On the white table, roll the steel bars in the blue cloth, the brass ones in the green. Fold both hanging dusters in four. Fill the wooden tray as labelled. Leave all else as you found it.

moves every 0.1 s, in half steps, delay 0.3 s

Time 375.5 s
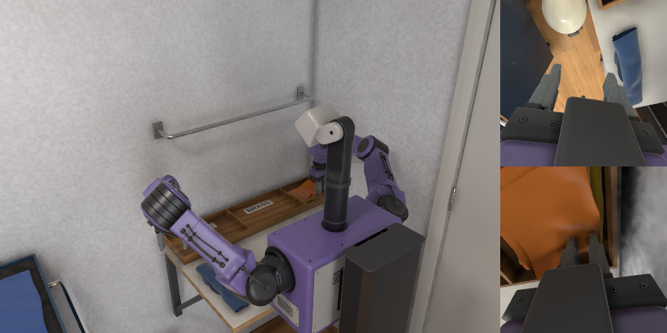C527 R570748661504600503582495557018e601663588 L429717528501600500600499509064e446629453

hold
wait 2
R500484500
R500466500
R500446500
R500440497
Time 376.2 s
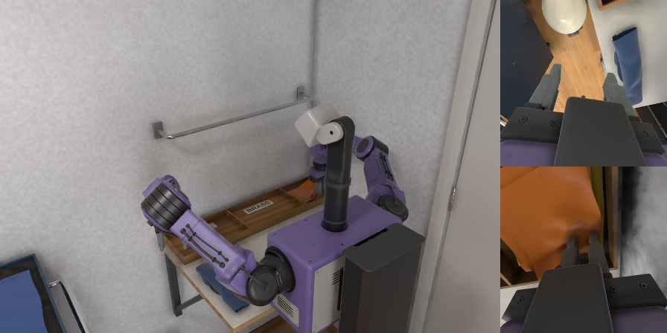C527 R570747661505600502582495558017e601663588 L429717528501600500600499509064e446629453

R499438489
R496440479
R492448471
R492460465
R493476474
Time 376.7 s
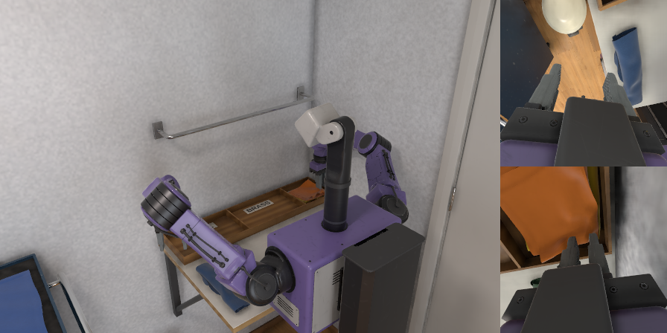C527 R570736659504600503582495557017e603656586 L429717528501600500600499509064e446629453

R497488485
hold
R500500500500500500500
hold
hold
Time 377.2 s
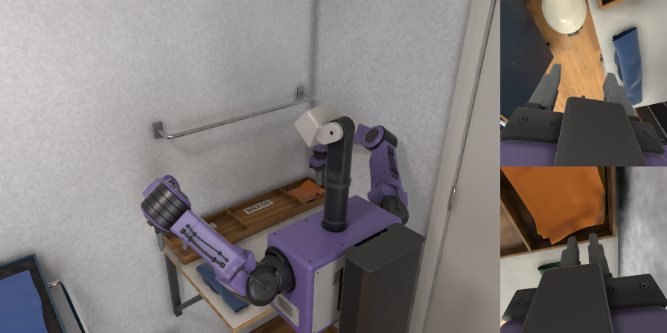C527 R569731655504600503582495557017e605651583 L429717528501600500600499509064e446629453

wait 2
Re490492497
Re477484494
Re469478491
hold
R500498500
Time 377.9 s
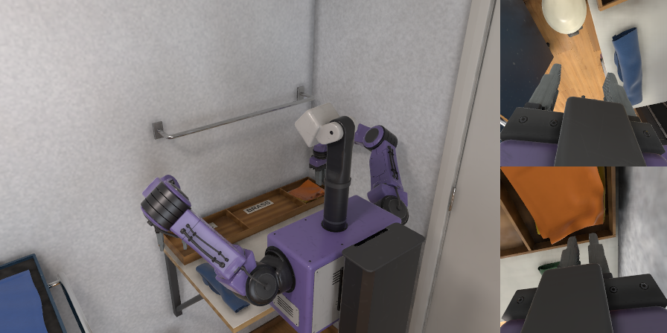C527 R569731655504600503582495557017e604650583 L429717529501600500600500509064e446629453

hold
hold
R497500475499500502540
R491500450499500502540
R488502425498500503540
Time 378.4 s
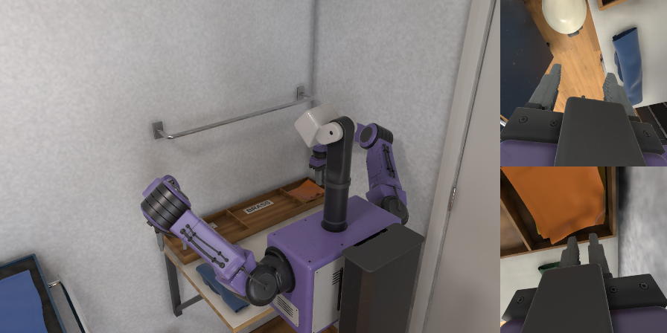C527 R569731655504600503582495557017e601648582 L429717528501600500600500509064e446629453

R490502416498500503527
R492506410496500505500
R497508406496500505500
R501510402496500505500
R506510398
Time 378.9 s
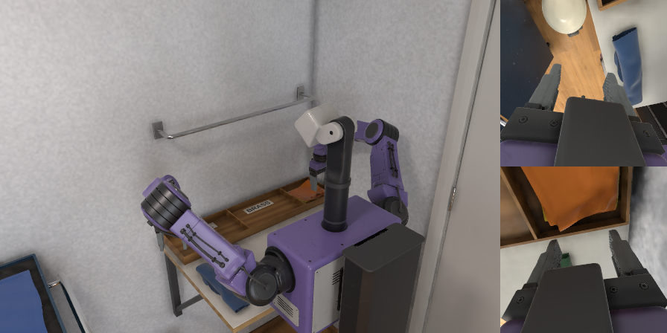C527 R567731643503600502582496557074e606640576 L429717528501600500600499509064e446629453

R511512392496500502500e539464454
R516514388e537466453
R522518390e537470453
R528520400e531472453
R531522412e526476460
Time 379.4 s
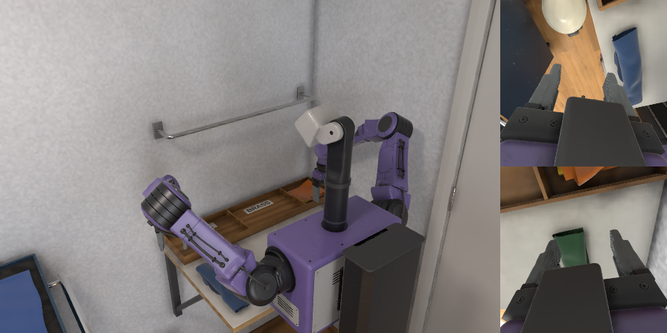C527 R568733623500600501582500557074e614632567 L429717528501600500600499509064e446629453

R532524423e522482466
R532524436e517486472
R529524447e509488476
R522516466
hold
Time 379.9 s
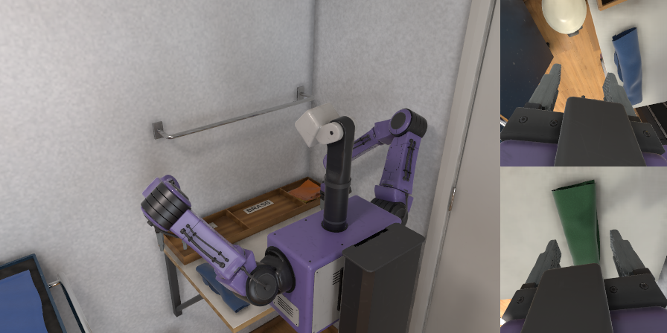C527 R575738602500600500582500557074e620627559 L429717528501600500600499509064e446629453

hold
hold
hold
R501508493
R500516487
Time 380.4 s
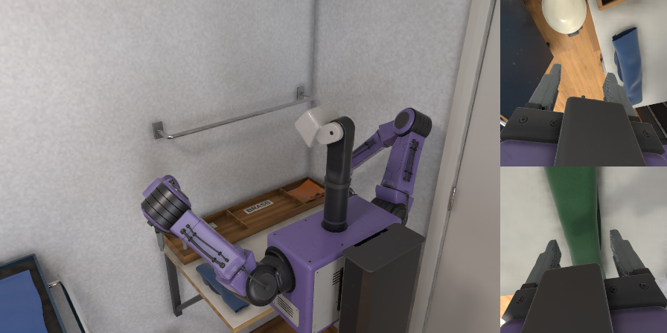C527 R577740598500600500582500558074e620626556 L429717529501600500600499509064e446629453

R501526483
R501532486
R503536490
R503538492
R502536497
R501530498
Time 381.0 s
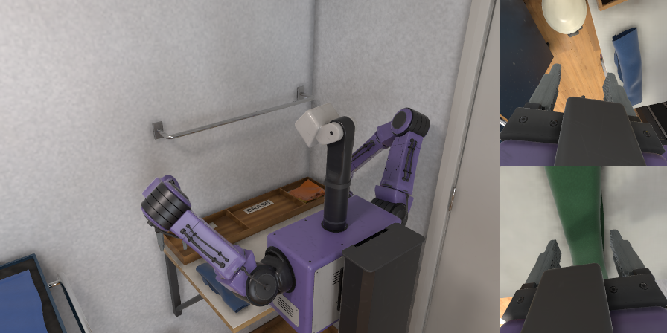C527 R577744596500600500582500557074e618627558 L429717528501600500600499509064e446629453

R500520500
hold
hold
hold
R501498498500500500494
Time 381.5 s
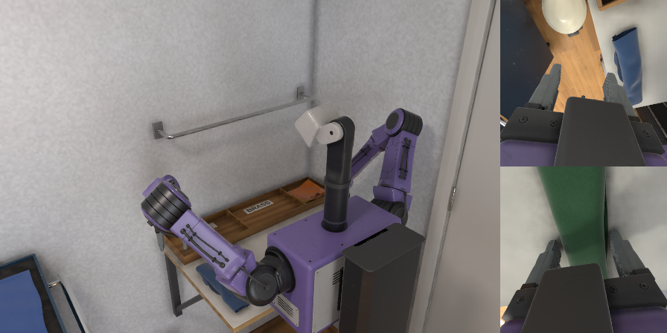C527 R578751595500600499582500557074e615628562 L429717529501600500600499509064e446629453

hold
R500500500500500500494
R500500500
R500500500500500500494
hold
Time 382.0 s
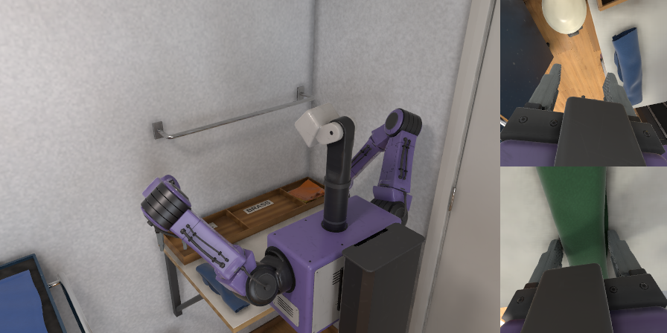C527 R578751595500600500582500557062e615628562 L429717528501600500600499509064e446629453

R500500500500500500494
hold
R500500500500500500494
hold
R500500500500500500494
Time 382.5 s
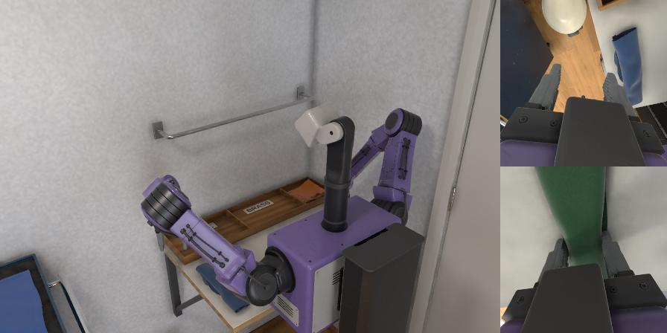C527 R578751595500600500582500557046e615628562 L429717528501600500600500509064e446629453

hold
R500500500
hold
R500500500500500500494
hold
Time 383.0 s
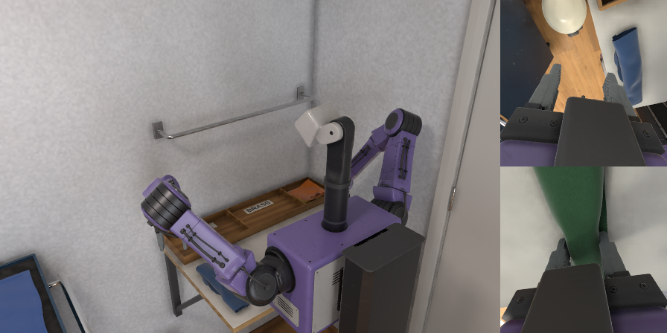C527 R578751595500600499582500557044e615628562 L429717528501600500600499509064e446629453

hold
hold
hold
hold
R500500500501500498492
R500498500
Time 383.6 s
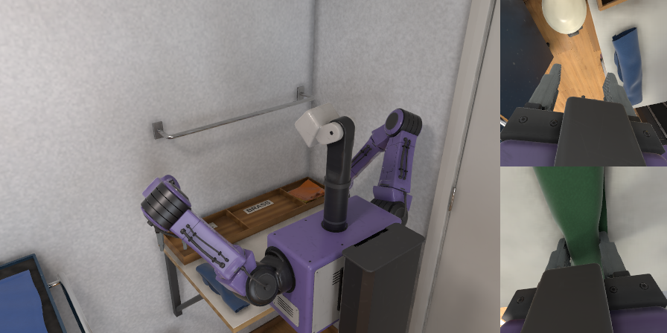C527 R578751595500600499582501557044e615628562 L429717528501600500600499509064e446629453

R497486500
R492476501e511492486
R486464499500506500500
R481462495500510500500
R478466493500516500492
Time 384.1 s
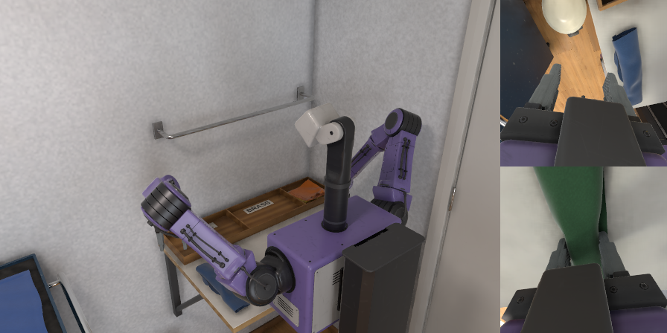C527 R578749595501600500582500558042e615628561 L429717529501600500600499509064e446629453

R473470492500518500500
R479480494
R488490496500508500492
hold
R500500500499500502492
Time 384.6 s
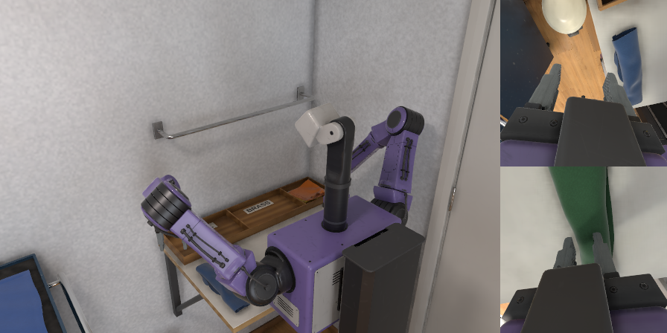C527 R573742594501600500587499549020e614624557 L429717528501600500600499509064e446629453

hold
R500500500500500500495
hold
R500500500500500500497
hold
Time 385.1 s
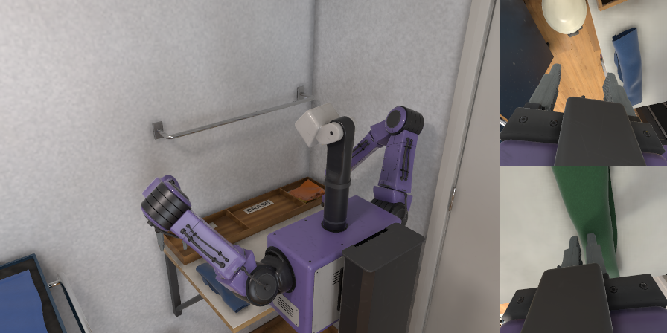C527 R573742594500600500587500549004e614624557 L429717529501600500600500509064e446629453

hold
hold
R500500500500500500540
R500500500500500500540
R500500500500500500540
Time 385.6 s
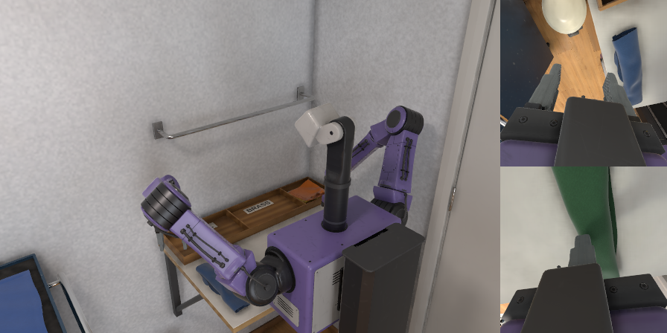C527 R573742594500600499587500549000e614624557 L429717529501600500600500509064e446629453

R500500500500500500540
R500500500500500500539
hold
hold
hold
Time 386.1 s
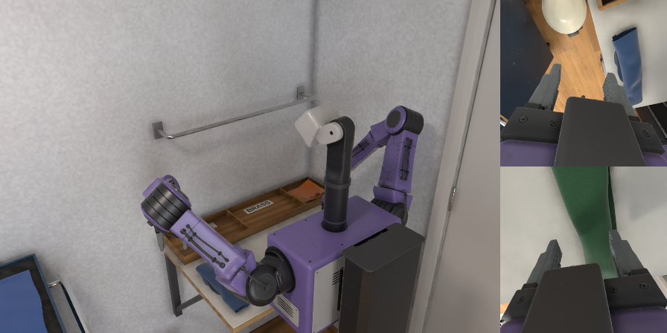C527 R573742594500600499587500549082e614624557 L429717528501600500600499509064e446629453

R504500501500498500500
R516500505500492500500
R527504508500486500500
R531512506500484500500
R526522503500486500500
R517534498500490500500
R508542499
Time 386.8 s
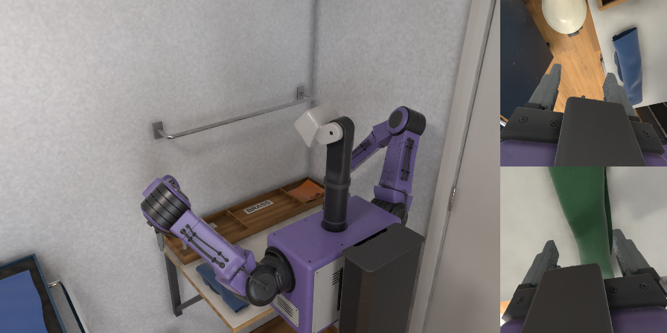C527 R576743595500600500584500554082e617625557 L429717528501600500600499509064e446629453

R503542500
R500534500
hold
hold
hold
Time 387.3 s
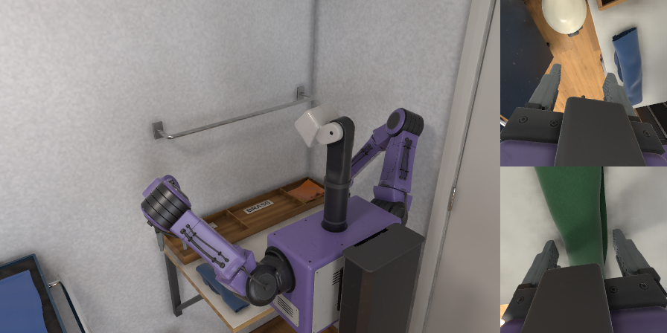C527 R578751595500600499582500557082e615628562 L429717529501600500600499509064e446629453

R501500498500500500460
R500500500500500500460
R500500500500500500460
R500500500500500500490
R500500500500500500490
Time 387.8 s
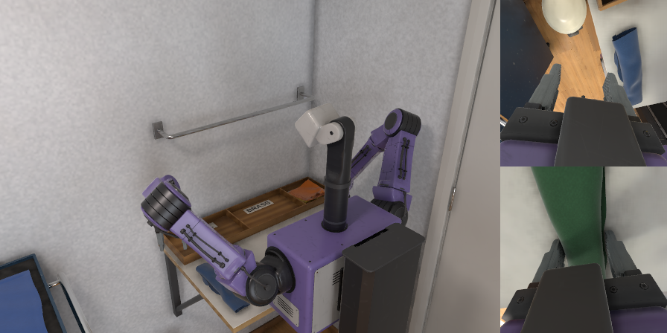C527 R578751594500600499582500557045e615628562 L429717528501600500600499509064e446629453

R500502500500500500490
hold
hold
hold
hold
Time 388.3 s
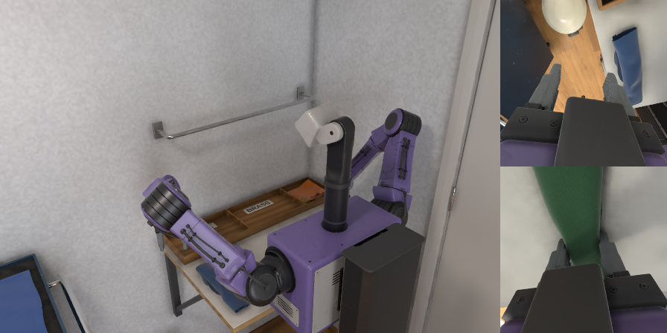C527 R578751594500600499582500558044e615628562 L429717528501600500600499509064e446629453

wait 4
R500500500
R500496500
R500492500
R500490500
R500488500501500498490
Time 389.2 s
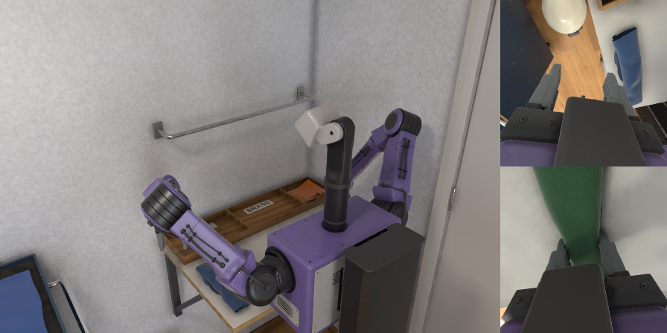C527 R578751594500600499582501558044e615628562 L429717528501600500600499509064e446629453

R500486500503500500490
R500486500503500500490e510496490
R500486500e515498491
R500490500500500500500e514500495
Re505500497
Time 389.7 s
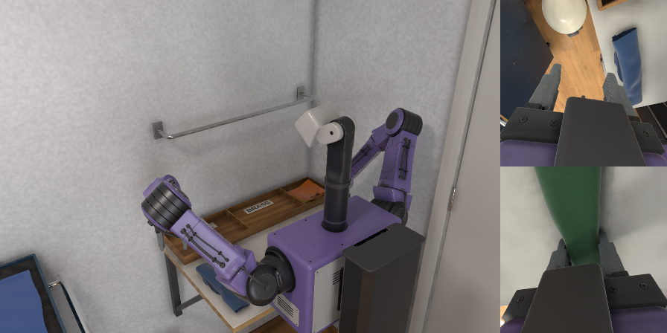C527 R578750594500600500582500558042e615627560 L429717529501600500600500509064e446629453

R500496500500500500490
R500498500500500500490
R500498500500500500490
R500500500500500500490
R500500500500500500490
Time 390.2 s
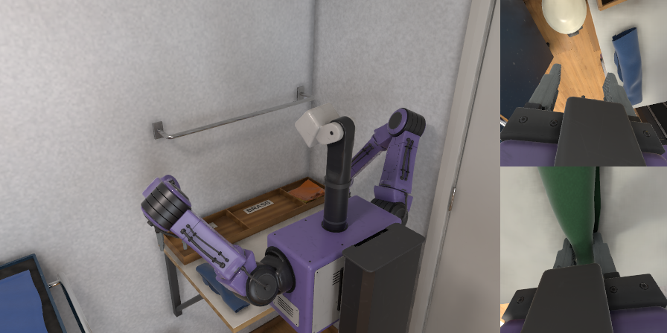C527 R578748595500600500582500558028e617627560 L429717528501600500600499509064e446629453

hold
hold
R500496500
R500494500
R500490500
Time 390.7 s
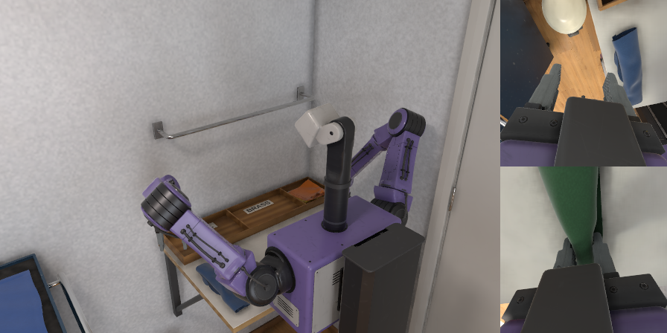C527 R578748595500600500582500558028e617627560 L429717528501600500600499509064e446629453

R500488500
R501486498
R501486498
hold
hold
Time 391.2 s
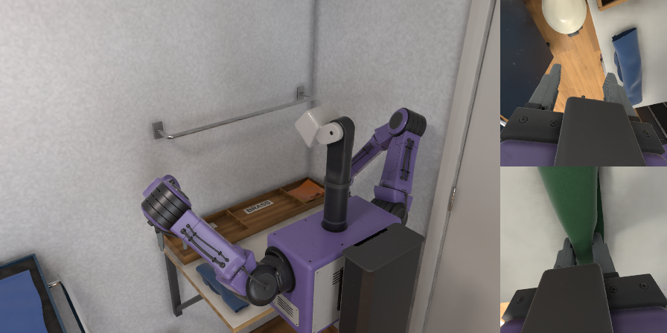C527 R578747595500600500582500558027e618627559 L429717529501600500600500509064e446630453

hold
R498492499
hold
R498492499
hold
hold
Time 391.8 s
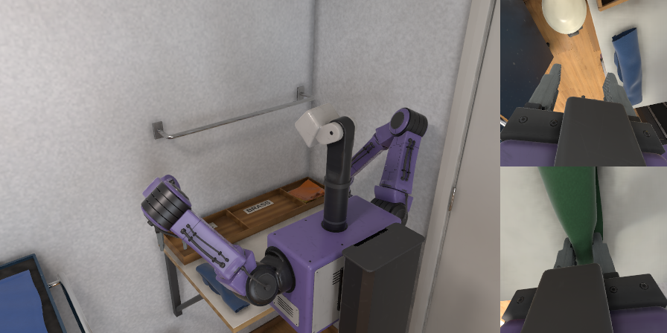C527 R578746595500600500582500558027e618626558 L429717529501600500600500509064e446629453

hold
R491492493500510500500
R480490487500520500500
R469486481500528500500
R463486479500530500500
R460486479500532500500
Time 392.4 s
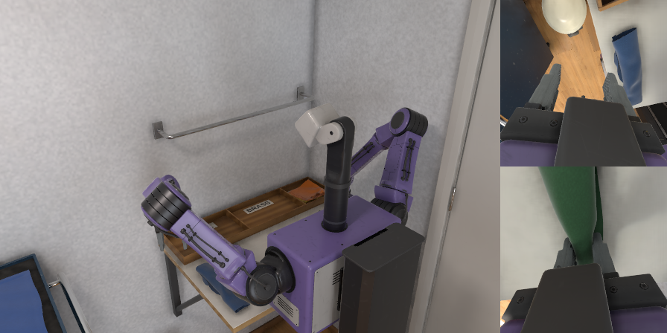C527 R577745594500600500583500556027e616626557 L429717529500600500600500509064e446629453

R459488481500534500500
R457490484499536502500
R453490486499538502500
R449490488500540503500
R447494489500544500491e444492497
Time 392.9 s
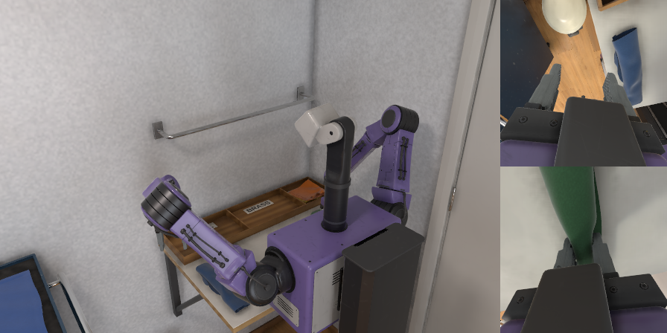C527 R569743590501600500594499533027e607622556 L429717529500600500600500509064e446629453

R448498492500544500491e446494498
R444498497500544500495e446498498
R447498499500542500495e450500496
R448494502502538501500
R455492503500534503500
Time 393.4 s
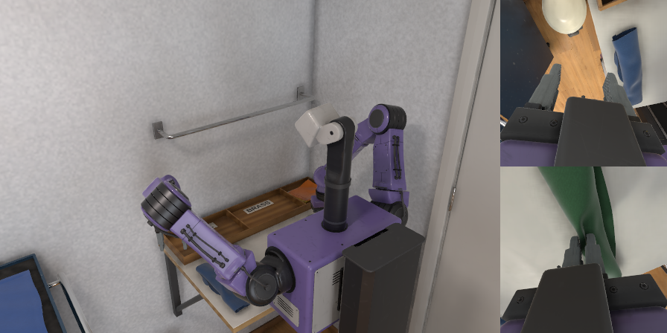C527 R559742588500600500600500506002e596620555 L429717529500600500600500509064e446629453

R459492506500532503500
R465494506499528502500
R469494507500524500500
R479496504500516500500
R488496503
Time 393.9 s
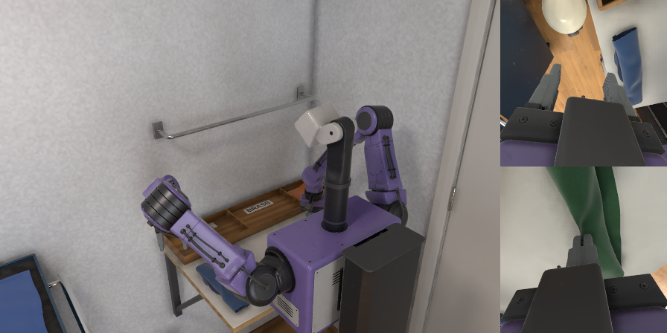C527 R550741589500600500598500480002e587620554 L429717528500600500600500509064e446629453

hold
hold
hold
hold
hold
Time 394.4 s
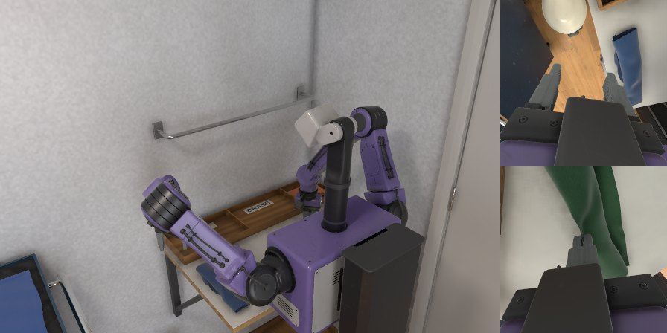C527 R546741589500600500596500471002e585621553 L429717529500600500600500509064e446629453

R508502499500492500500
R516506500500482500500
R521508499500476500500
R522510497500474500500
R517506498500482500500
R510504500
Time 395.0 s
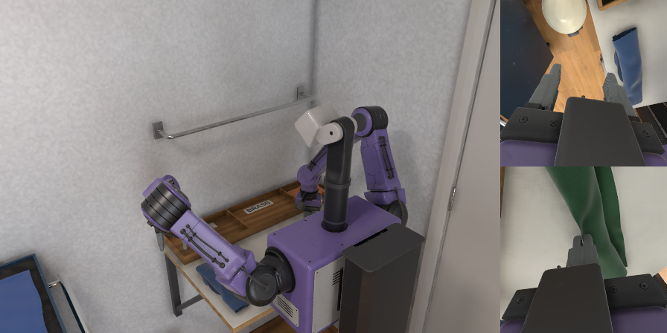C527 R548741589500600500598500478002e587621554 L429717528501600500600499509064e446629453

hold
hold
hold
R501500498500500500540
R501500498500500500540
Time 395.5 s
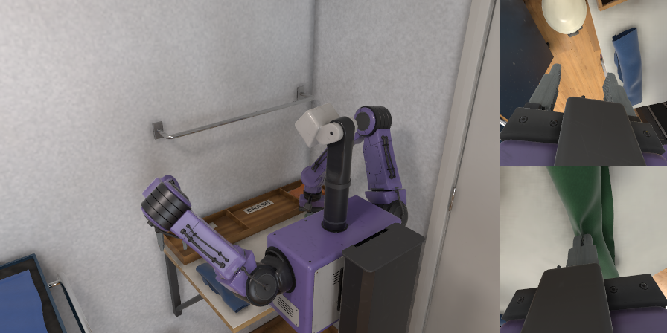C527 R550742589500600500599500486002e588621555 L429717528501600500600499509064e446629453

R500500500500500500540
R500500500500500500531
hold
hold
hold
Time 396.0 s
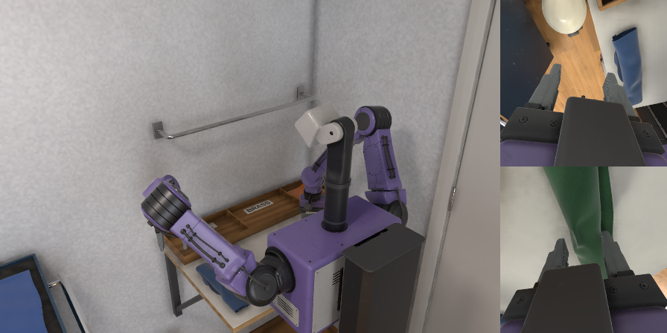C527 R550742589500600500599500486072e588621555 L429717528501600500600499509064e446629453

R502500501500498500500
R505500504500496500500
R508498503500494500500
R508498503500494500500
R508498503500494500500
R508498503500494500500
hold
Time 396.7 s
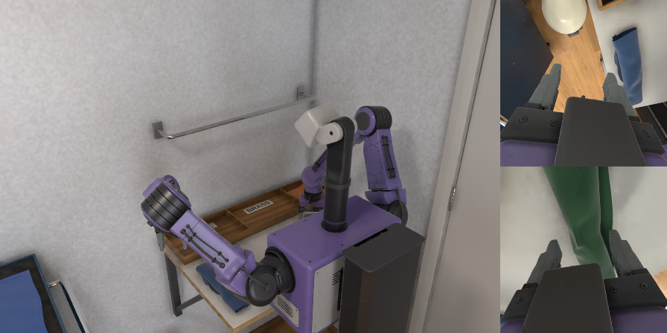C527 R551742590500600500599500489072e590621555 L429717529501600500600499509064e446629453

hold
hold
hold
R500512500
R500524500
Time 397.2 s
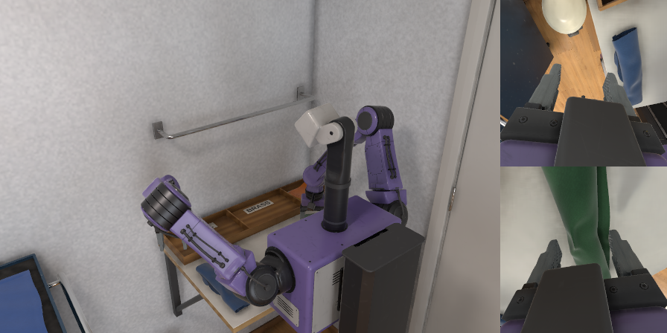C527 R552742590500600500600500491072e591621555 L429717528501600500600499509064e446629453

R500534500
R500536500
R500536500
R500534500
R500524500
hold
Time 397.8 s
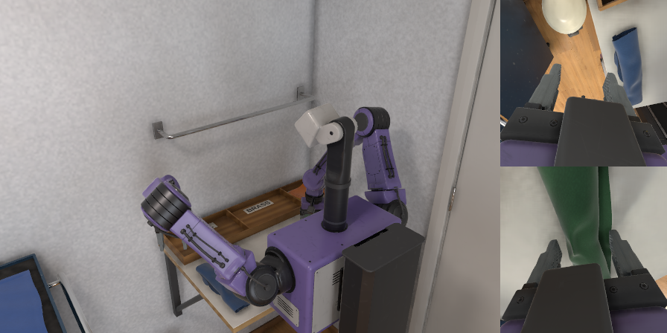C527 R552747590500600500600500491072e587624559 L429717529501600500600499509064e446629453

hold
hold
R500500500500500500460
R500500500500500500460
R500500500500500500460
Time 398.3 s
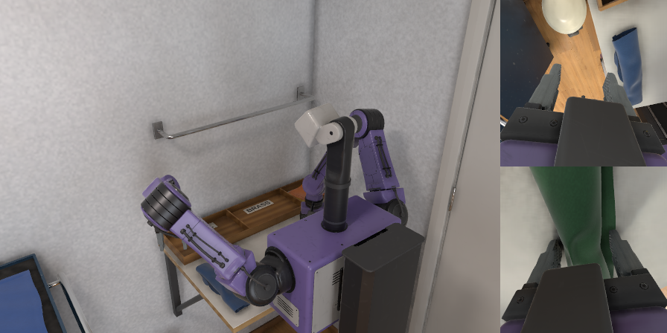C527 R552751590500600500600500491072e585625560 L429717528501600500600499509064e446629453

R500500500500500500490
R500500500500500500490
R500500500500500500490
R500500500500500500490
R500502500500500500490
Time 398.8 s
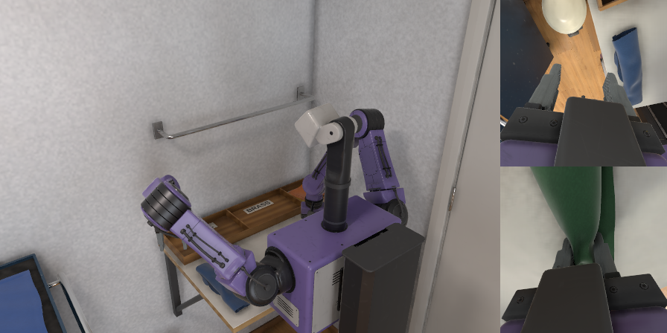C527 R552751590500600500600500491029e585625560 L429717528501600500600499509064e446629453

hold
hold
hold
hold
R498500499
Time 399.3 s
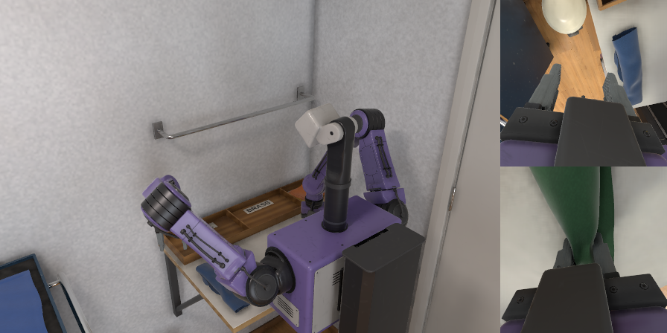C527 R552751590500600500600500491028e585625560 L429717528501600500600499509064e446629453

R500496500
R500490500
R500484500
R498478499
R498476499e516490492
R498478499e516492492
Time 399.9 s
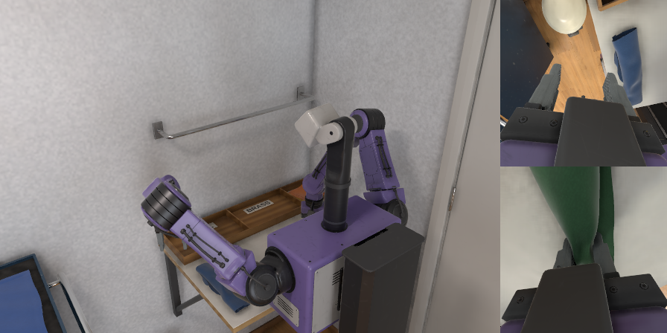C527 R552750590500600500600500491028e586624560 L429717529501600500600499509064e446630453

R500482500
R500484500
hold
hold
hold
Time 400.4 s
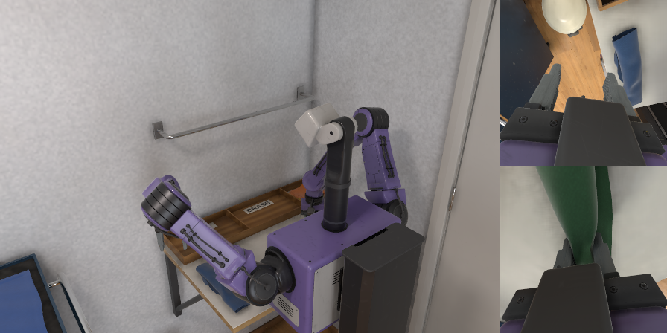C527 R552746590500600500600500491028e588623558 L429717529501600500600499509064e446629453

hold
hold
hold
hold
hold
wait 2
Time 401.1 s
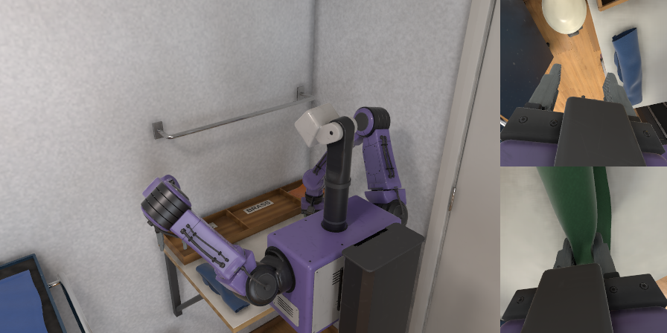C527 R552746590500600500600500491028e589623558 L429717529501600500600499509064e446629453

hold
hold
hold
hold
hold
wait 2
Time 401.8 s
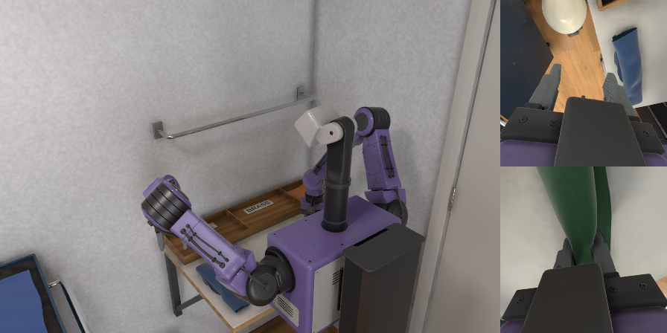C527 R552746590500600500600500491028e589623558 L429717529501600500600499509064e446629453

hold
hold
hold
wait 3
R487490500500510500500
R475484503500522500500
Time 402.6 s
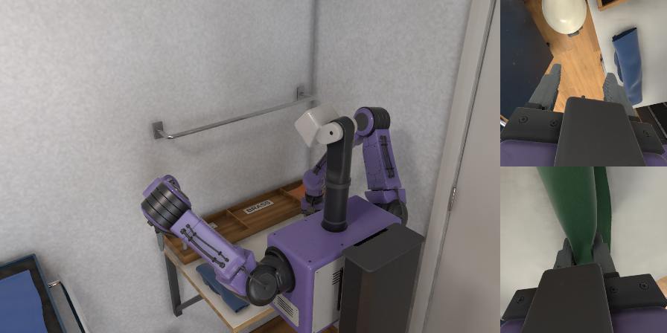C527 R552746590500600500600500491028e589623558 L429717529501600500600499509064e446629453

R463480504500532500500
R462478506500534500500
R464478507500534500500
R464476510500536500500
R465474513500538500500
